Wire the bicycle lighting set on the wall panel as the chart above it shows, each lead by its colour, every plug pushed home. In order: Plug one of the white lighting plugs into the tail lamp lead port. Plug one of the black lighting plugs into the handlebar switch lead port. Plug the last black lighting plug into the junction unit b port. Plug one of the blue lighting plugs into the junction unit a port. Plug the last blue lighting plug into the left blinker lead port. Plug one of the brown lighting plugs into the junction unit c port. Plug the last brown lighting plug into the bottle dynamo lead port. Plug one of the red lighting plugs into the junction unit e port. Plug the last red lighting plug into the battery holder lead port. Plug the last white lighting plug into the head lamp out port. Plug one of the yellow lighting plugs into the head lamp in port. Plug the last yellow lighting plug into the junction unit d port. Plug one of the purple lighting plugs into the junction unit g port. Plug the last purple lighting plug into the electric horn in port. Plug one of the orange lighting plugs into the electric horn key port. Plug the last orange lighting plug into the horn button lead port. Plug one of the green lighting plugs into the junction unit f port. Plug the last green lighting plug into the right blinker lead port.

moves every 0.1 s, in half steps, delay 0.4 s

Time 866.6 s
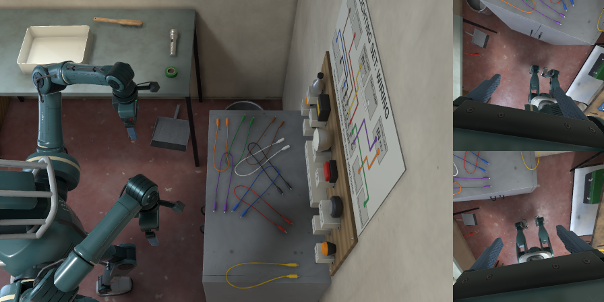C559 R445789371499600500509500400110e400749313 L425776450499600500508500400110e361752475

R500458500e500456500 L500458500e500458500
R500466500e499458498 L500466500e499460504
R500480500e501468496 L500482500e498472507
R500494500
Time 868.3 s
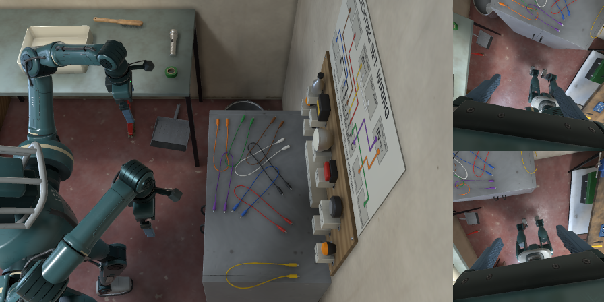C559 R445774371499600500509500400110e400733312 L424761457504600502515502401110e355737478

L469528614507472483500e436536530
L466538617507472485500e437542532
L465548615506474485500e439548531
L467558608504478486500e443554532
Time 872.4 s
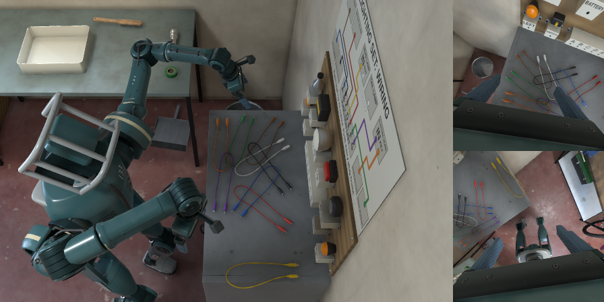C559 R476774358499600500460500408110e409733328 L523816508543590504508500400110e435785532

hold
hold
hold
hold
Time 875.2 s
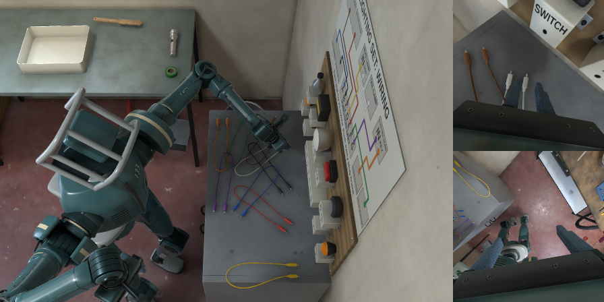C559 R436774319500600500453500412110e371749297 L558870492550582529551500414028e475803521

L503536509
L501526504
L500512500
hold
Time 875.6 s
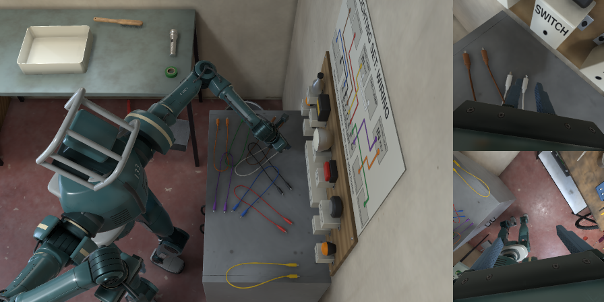C559 R436774319500600500453500412110e371749297 L558872493549582530552500415028e476804521

hold
hold
L500502500
L500508500
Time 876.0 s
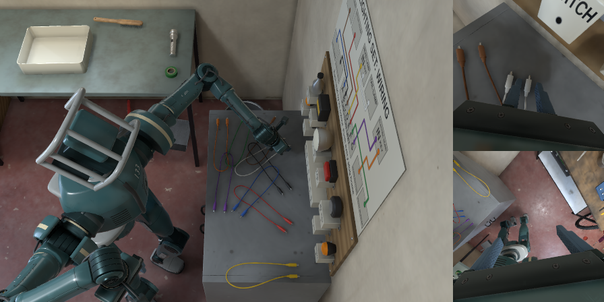C559 R436774319500600500453500412110e371749297 L558876493549582530553500415028e477805520

L500512500
L500512500
L500512500
L500512500
L500500500
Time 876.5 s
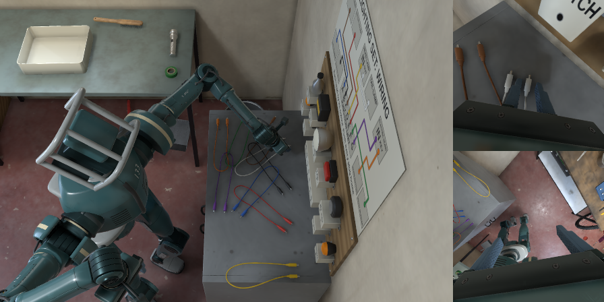C559 R436774319500600500453500412110e371749297 L558878493549582530553500415028e477806520

hold
hold
hold
hold
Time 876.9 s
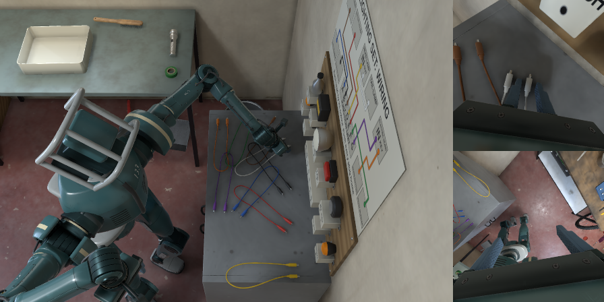C559 R436774319500600500453500412110e371749297 L558879493550581531553500415028e477806520

hold
L498502501
L498504501499500503472
hold
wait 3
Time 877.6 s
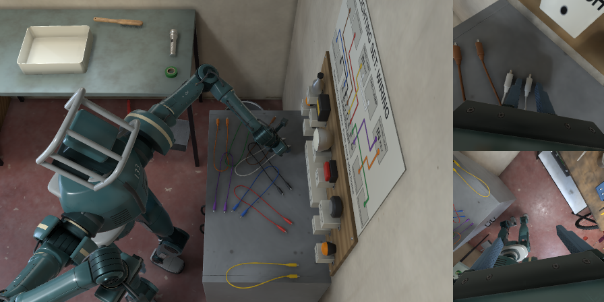C559 R436774319500600500453500412110e371749297 L558879494549582530553500415025e477806520

hold
hold
hold
L496480495500502500500
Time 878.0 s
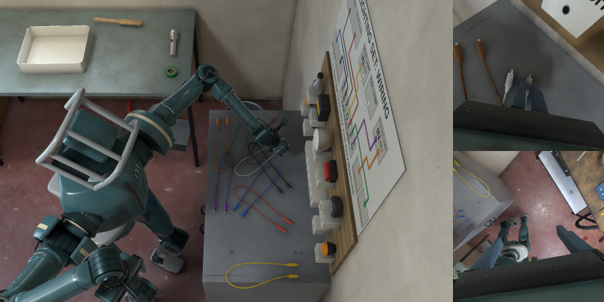C559 R436774319500600500453500412110e371749297 L558879493548582530553500415011e477806520

L491450492501506497500
L489414493502510495500
L489394493504514492500
L496380495505520490500
L501376497505524490500
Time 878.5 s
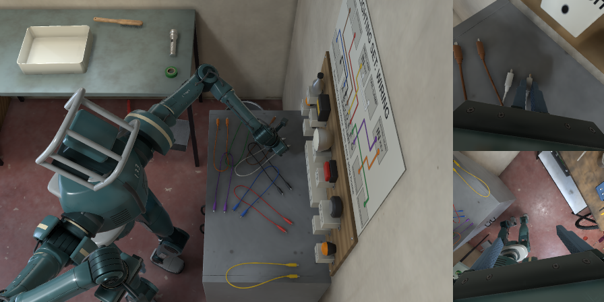C559 R436774319499600500453500412110e371749297 L558878493548582530552500415011e477805520

L506374498504526488500
L505374496504526486500
L505376496504526486500
L505376496504526486500
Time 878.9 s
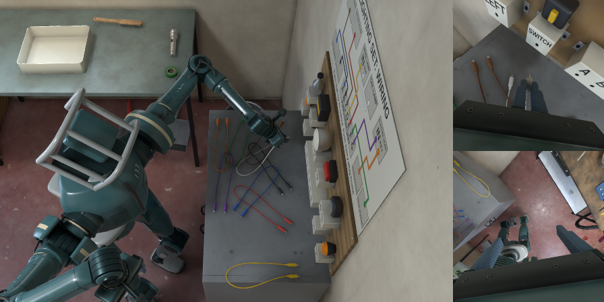C559 R436774319499600500453500412110e371749297 L556854491557578526541500409011e468794525

L504374494504526486500e475492508
L501374491502526487500e487502505
L500374487502524487500
L498374482502524487500
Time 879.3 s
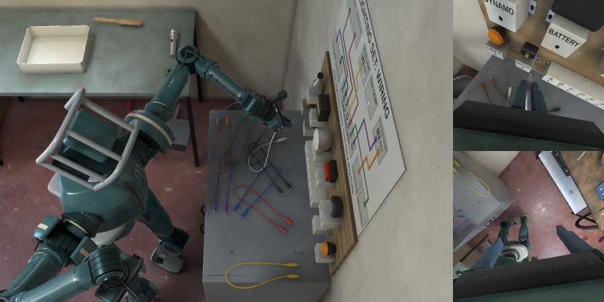C559 R436774319499600500453500412110e371749297 L557830490566573517525500403011e462789528

L494376477501526485500
L493378473499524485500
L491392474500522487500
L492406475499518490500
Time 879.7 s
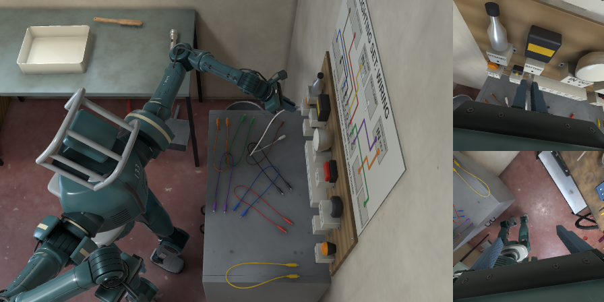C559 R436774319499600500453499412110e371749297 L556801488575566503504500400011e459789529

L492412477499516490500
L493412479499516490500
L493412479499516490500
L493412479499516490500
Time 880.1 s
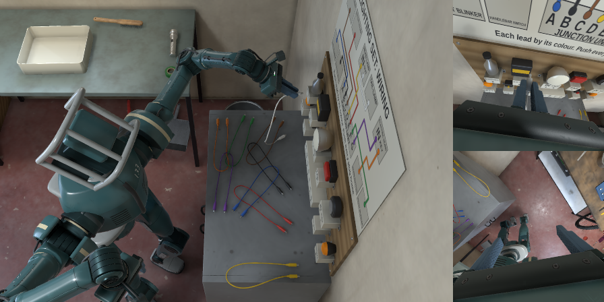C559 R436774319500600500453500412110e371749297 L555777482580559489486500401011e469794525

L494412481499514490500
L492412484499512492500
L493414486497512492500e524446460
L496420489497510491500e513444470
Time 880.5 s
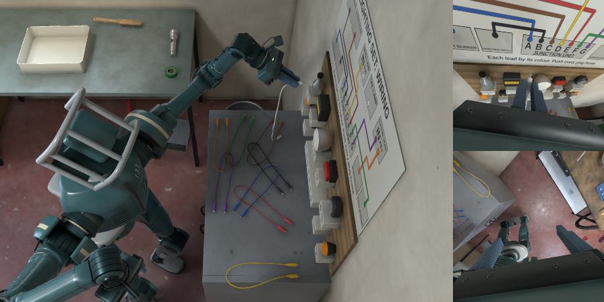C559 R436774319499600500453499412110e371749297 L553759478581554477474499404011e488797511

L496434495497506492500e506456479
L498450494498504494500e504466482
L499472498499502496500e502482489
Le502496495
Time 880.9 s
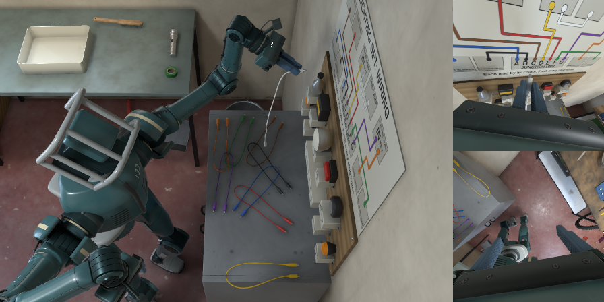C559 R436774319499600500453499412110e371749297 L552742474581549468464500407011e495787502

L500500500
hold
hold
hold
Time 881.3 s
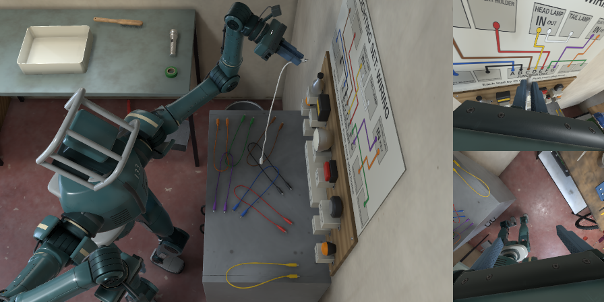C559 R436774319500600500453500412110e371749297 L551733473582546466461500408011e496782499

hold
hold
hold
hold
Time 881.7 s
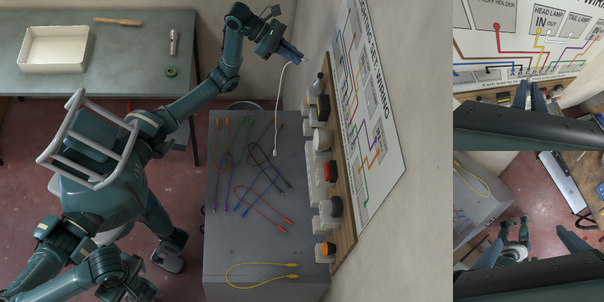C559 R436774319500600500453500412110e371749297 L552733473582546466461500408011e496782499

hold
hold
hold
hold
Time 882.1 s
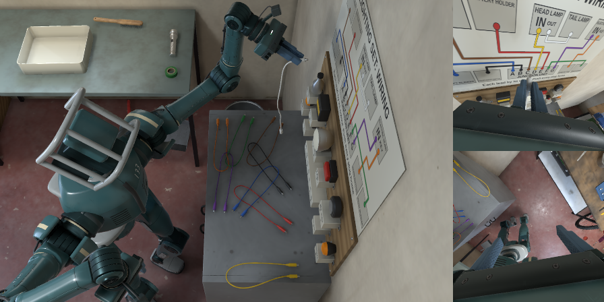C559 R436774319500600500453500412110e371749297 L552733473582546466461500408011e496782499

hold
hold
hold
hold
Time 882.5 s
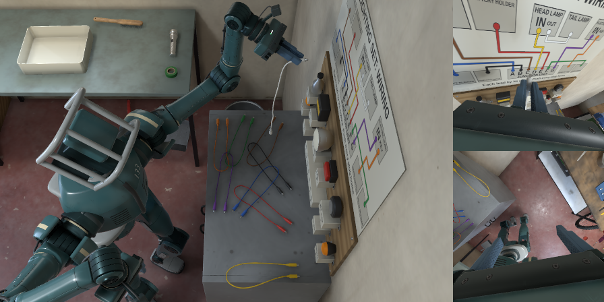C559 R436774319500600500453500412110e371749297 L552733473582546466461500408011e496782499

hold
hold
hold
hold
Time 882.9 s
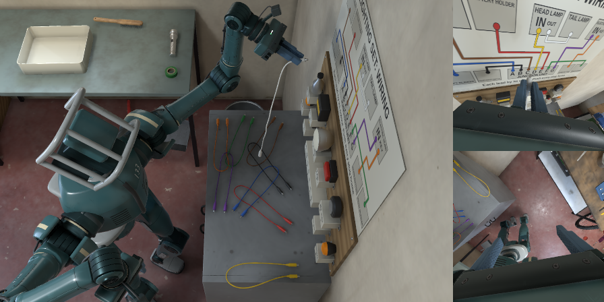C559 R436774319500600500453500412110e371749297 L552733473582546466461500408011e496782499

hold
hold
hold
hold
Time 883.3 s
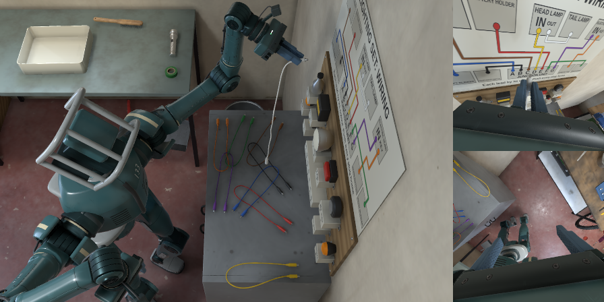C559 R436774319500600500453500412110e371749297 L552733473582546466461500408011e496782499

hold
hold
hold
hold
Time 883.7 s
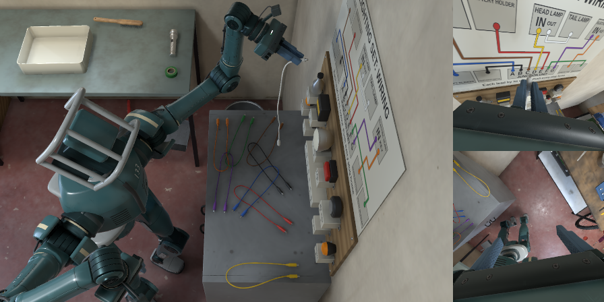C559 R436774319500600500453500412110e371749297 L552733473582546466461500408011e496782499

hold
hold
hold
hold
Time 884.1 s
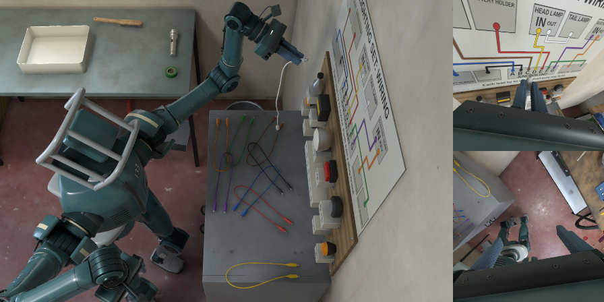C559 R436774319500600500453500412110e371749297 L552733473582546466461500408011e496782499

hold
hold
hold
hold
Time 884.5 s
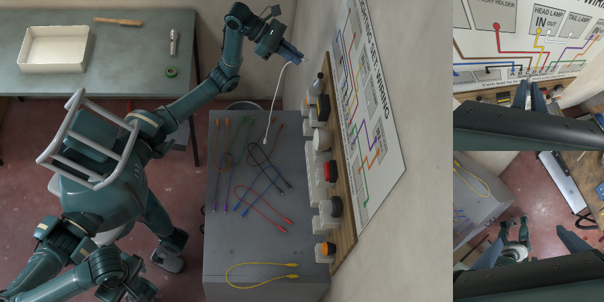C559 R436774319500600500453500412110e371749297 L552733473582546466461500408011e496782499

hold
hold
hold
hold
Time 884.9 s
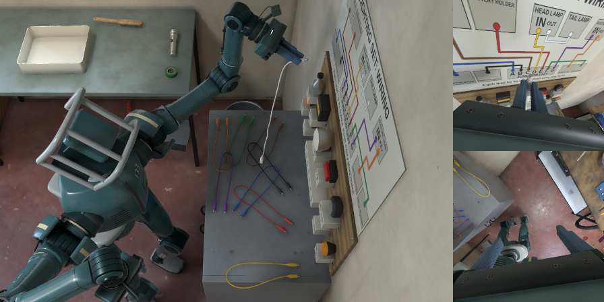C559 R436774319500600500453500412110e371749297 L552733473582546466461500408011e496782499

hold
hold
L487502475e496500506
L475506445e496498506
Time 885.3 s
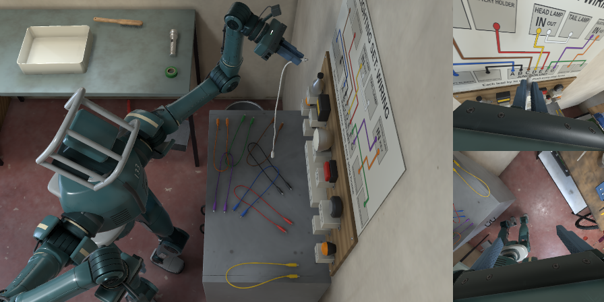C559 R436774319500600500453500412110e371749297 L552733473582546466461500408011e496782499

L461508416500502500500e498494501
L452512398e500486494
L447514389e505482484
L445512388e505472477
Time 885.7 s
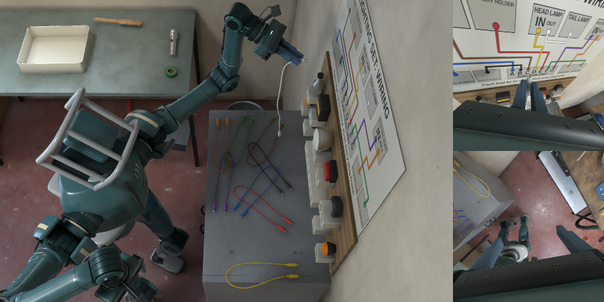C559 R436774319499600500453499412110e371749297 L550734470582546466462500408011e495782499

L445512388e507466470
L445512390498502501500e507462464
L447512389e504456461
L447512389501502502500e498448458
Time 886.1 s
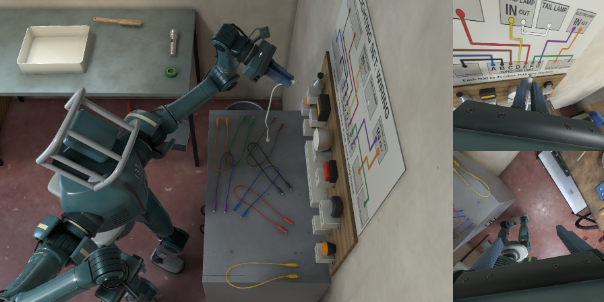C559 R436774319499600500453499412110e371749297 L542735452582546466462500408011e496780498

L445512390501502502500e499446448
L445512390e496446440
L448512391e494448434
L449512395e488448432
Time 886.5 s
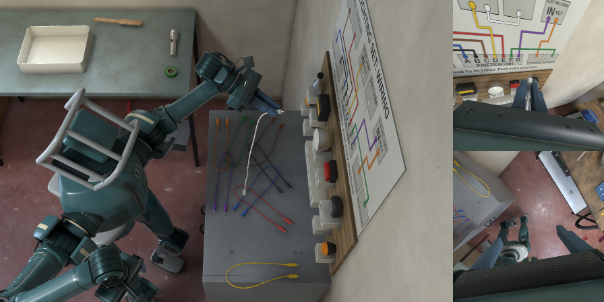C559 R436774319499600500453499412110e371749297 L531738425582545466462500408011e497769488

L460510414e484454446
L472510442e490472463
L487530475e502498489
L501560496501502502500
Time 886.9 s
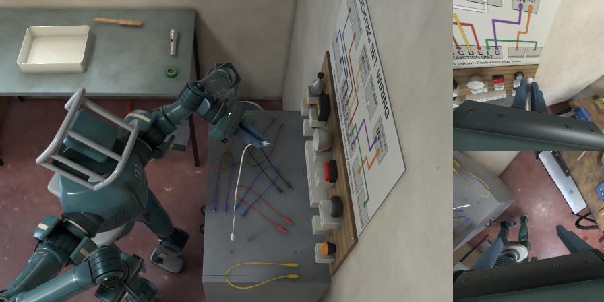C559 R436774319499600500453499412110e371749297 L520740401582546466462500408011e496757475

L514592510501500504500
L524614519502496506500
L539622533505490513500e522558541
L553618545506484519500e515556544
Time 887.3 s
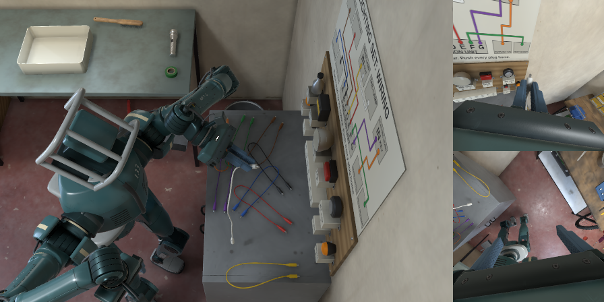C559 R436774319500600500453500412110e371749297 L515743391582545466462500408011e495754470

L564610556508480523500e511556545
L569608561509478526500e508554542
L571604560507476527500e503550541
L571604560507476527500
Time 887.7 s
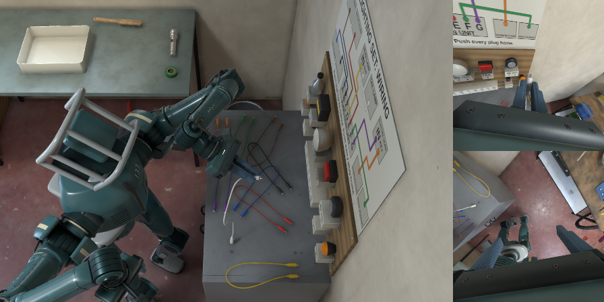C559 R436774319500600500453500412110e371749297 L520764394581549469465500406011e500765477

L571602560505476528500
L571600558503478528500
L576596548502482525500
L578586537503486520500
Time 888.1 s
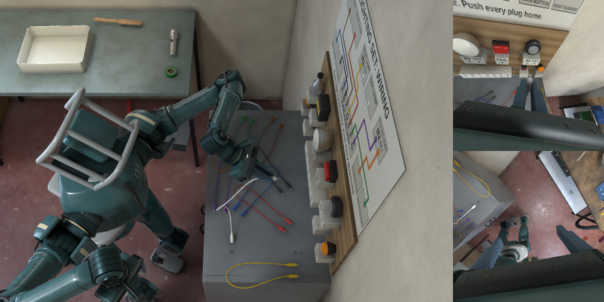C559 R436774319500600500453500412110e371749297 L534788407575565484480499402011e501776486

L572568520502490512500
L560548507
L538528500
L520512497
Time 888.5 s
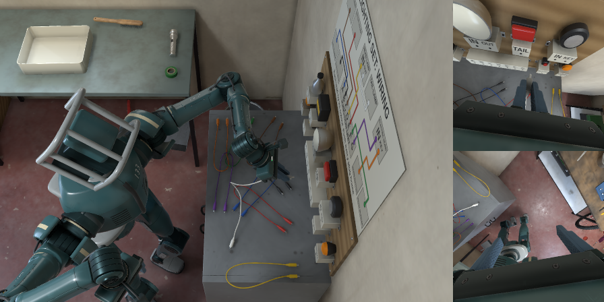C559 R436774319500600500453500412110e371749297 L549809419562579497495499400011e501786492

L508504497
hold
hold
hold
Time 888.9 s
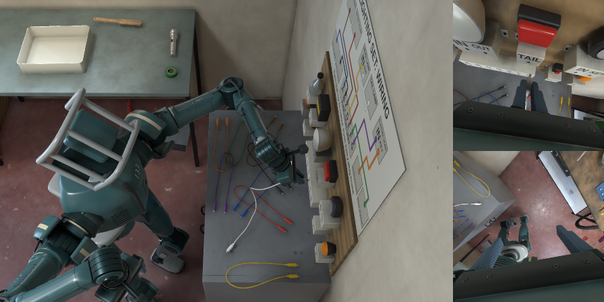C559 R436774319500600500453500412110e371749297 L562821423557582500500500400011e502790490

hold
hold
L501500502
L510502509
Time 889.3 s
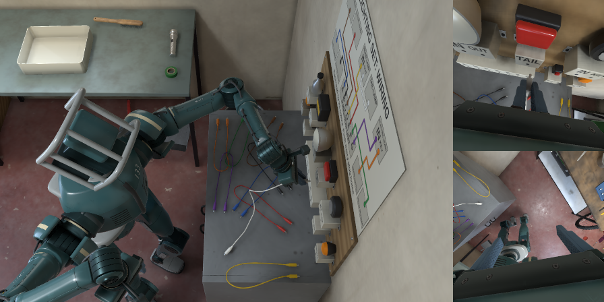C559 R436774319500600500453500412110e371749297 L562821423557582500500500400011e502791490

L518504517
L523502513
L520500504
L520500497
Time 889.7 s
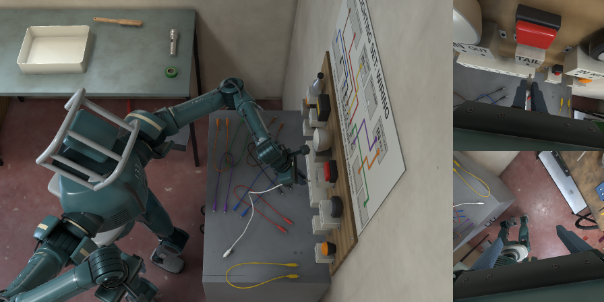C559 R436774319500600500453500412110e371749297 L562821423557582500500500400011e502791490

L523500499
L527500499
L534502499
L532502500
